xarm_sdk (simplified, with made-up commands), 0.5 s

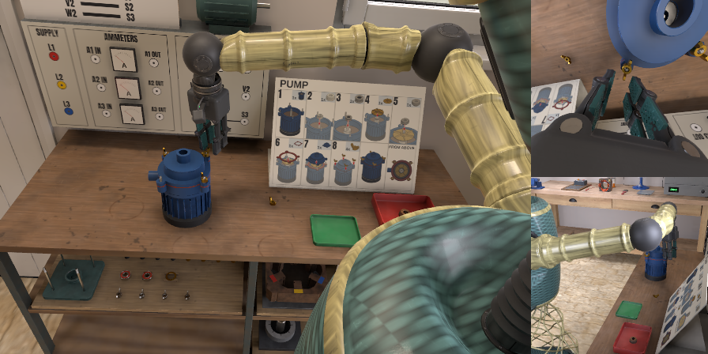R 758 31 168, 9 -10 -99, 77 64 0, 26. Base. Camera -17 257 693, 71 -35 -62, -38 -92 7
arm.set_servo_cartesian([758.3, 30.6, 168.1, 179.9, 7.7, 130.0])
arm.set_gripper_position(197)
base.move(0.0, 0.0, 0.0)

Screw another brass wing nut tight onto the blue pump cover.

arm.set_servo_cartesian([752.6, 20.0, 172.5, 179.9, 7.7, 130.0])
